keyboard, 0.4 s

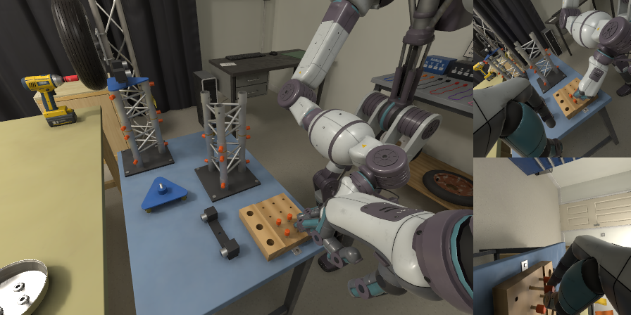R 174 501 380, -59 71 38, -54 1 -84, 0, tips 21 43 153, 24 71 155, 9 55 86. L 150 308 152, 0 100 0, 36 0 -93, 11, tips 22 -36 154, 24 -80 155, 8 -54 93. Base. Camera 1283, 0 60 80, 100 1 0

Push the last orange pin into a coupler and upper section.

R> a20 r70 s2 k6 q1 l6 middle 0 0 -5 L> x1
